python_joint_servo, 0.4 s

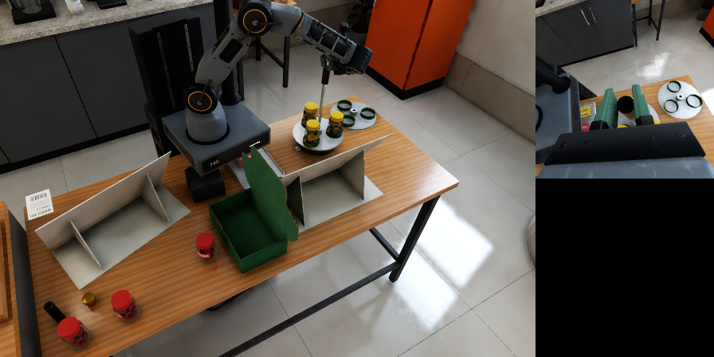R joints -53 29 91 54 94 53, 192 431 1179, -86 20 -46, 23 97 -1, 25. Torso joints 580. Base. Camera 1053 -457 1864, -55 41 -73, 59 81 0
arm.servo_j([-0.928, 0.498, 1.593, 0.950, 1.649, 0.932])
arm.gripper.move(0.025)
torso.move(0.580)
base.move(0.000, 0.000, 0.000)

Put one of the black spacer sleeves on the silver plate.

arm.servo_j([-0.927, 0.521, 1.612, 0.947, 1.623, 0.897])
arm.gripper.move(0.001)
